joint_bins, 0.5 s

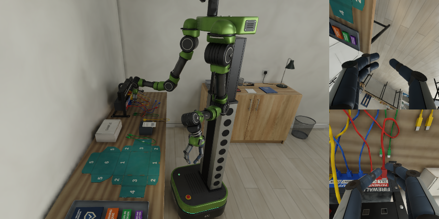R joints 36 17 76 -30 -69 -112, 505 -576 932, 16 3 -99, 11 99 5, 7, tips 0 -13 145, 12 10 147, -12 12 147. L joints 33 -23 128 -28 -111 -35, 281 427 992, 33 34 -88, -94 6 -33, 22, tips 0 20 146, 12 -19 147, -12 -19 147. Torso joints 776. Base. Camera 602 1121 1706, -21 -86 -46, -97 24 -1

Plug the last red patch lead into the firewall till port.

120 149 68 104 146 170 0 128 128 128 128 128 128 128 128 128 128 128 128 128 128 128 44 128 128 128 128 128 128 128 128 128 128 128 128 128
